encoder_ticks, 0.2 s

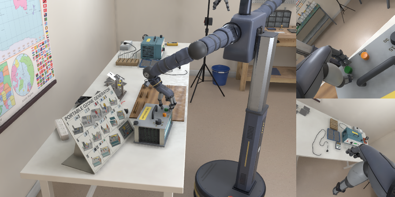R joints 41 122 -11 118 117 -71 19, 362 -411 545, 0 0 -100, 100 0 0, 96, tips 15 -12 123, 21 106 124, 4 106 125, -13 107 122, -28 104 102. L joints 62 90 -93 87 -81 95 11, 248 575 134, 0 0 -100, 96 27 0, 31, tips 15 -24 124, 23 -70 125, 6 -70 125, -10 -40 64, -22 -39 58. Torso joints 920. Base. Camera -539 1904 909, 51 -75 -42, -83 -56 0
2511,3436,1926,3390,3375,1244,2267,96,15,-12,123,21,106,124,4,106,125,-13,107,122,-28,104,102,2749,3070,992,3040,1129,3129,2169,31,15,-24,124,23,-70,125,6,-70,125,-10,-40,64,-22,-39,58,920,0,0,2048

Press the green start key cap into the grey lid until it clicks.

2513,3436,1925,3390,3376,1243,2266,96,15,-12,123,21,106,124,4,106,125,-13,107,122,-28,104,102,2759,3085,1007,3055,1128,3154,2173,31,15,-24,125,23,-70,125,6,-70,125,-10,-40,65,-21,-39,60,920,0,0,2048
